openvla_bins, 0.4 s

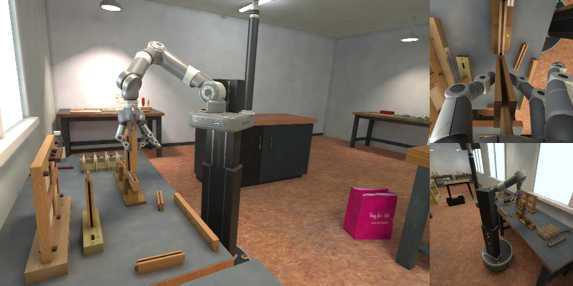R -365 15 1126, 0 98 19, 88 -9 46, 17, tips 0 -22 175, 30 103 174, 0 18 178, -30 105 172. Base. Camera 567, 5 -97 -22

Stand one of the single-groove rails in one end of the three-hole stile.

130 128 129 128 128 128 3 128 128 128 128 128 128 128 128 128 128 128 128 128 128 128
